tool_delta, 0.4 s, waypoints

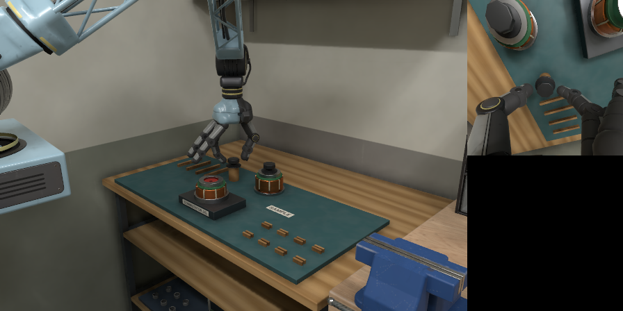R -10 404 1205, 0 100 0, -94 0 -34, 46, tips 0 -36 176, 30 125 157, 0 33 178, -30 124 157. Camera 497, -1 32 95, 100 3 0

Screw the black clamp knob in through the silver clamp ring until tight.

R500500505500500500499t500501500i500500500m500499500
